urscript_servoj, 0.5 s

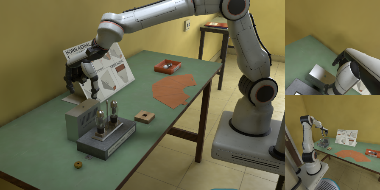R joints -29 20 86 -42 53 34, 688 280 187, -1 0 -100, 100 -9 -1, 55, tips 22 14 177, 21 119 178, 9 62 105, -14 57 94, -30 55 84. Torso joints 462. Camera 99 1145 667, 33 -84 -43, -93 -37 2
servoj([-0.4984, 0.3531, 1.5076, -0.7258, 0.9250, 0.5961])
rq_move(152)
set_thumb([0.022, 0.014, 0.177])
set_index([0.021, 0.119, 0.178])
set_middle([0.009, 0.062, 0.105])
set_ring([-0.014, 0.057, 0.094])
set_little([-0.030, 0.055, 0.084])
set_torso([0.462])

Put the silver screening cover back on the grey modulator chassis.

servoj([-0.5000, 0.3708, 1.5497, -0.7488, 0.8500, 0.6747])
rq_move(151)
set_index([0.021, 0.120, 0.178])
set_middle([0.008, 0.062, 0.105])
set_little([-0.030, 0.055, 0.085])
